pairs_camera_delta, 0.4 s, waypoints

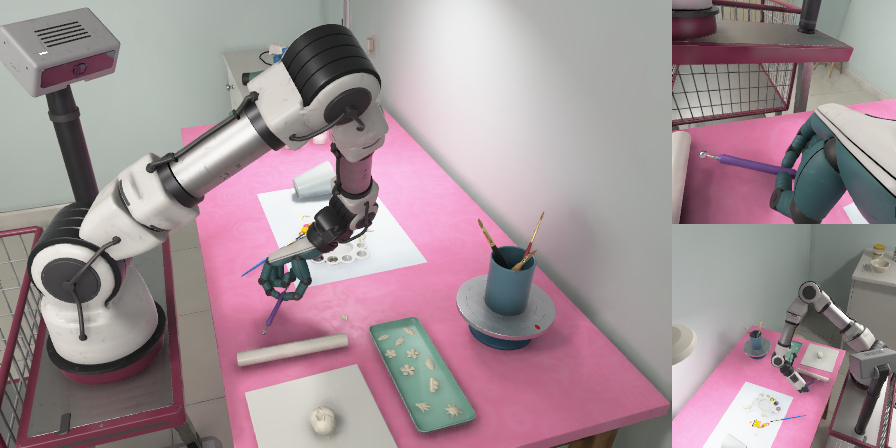R -106 149 1135, -14 98 16, -93 -18 31, 0, tips 18 35 106, 19 55 107, 7 43 68, -10 41 60. Camera 1518, -1 -84 -54

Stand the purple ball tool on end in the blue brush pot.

position x=+0 y=-9 z=-6 rotation rx=-0.1 ry=-0.8 rz=-0.4 thumb thumb_x=+0 thumb_y=+3 thumb_z=-1 index index_x=+1 index_y=-4 index_z=-2 middle middle_x=+0 middle_y=+1 middle_z=-2 ring ring_x=+0 ring_y=+1 ring_z=-2
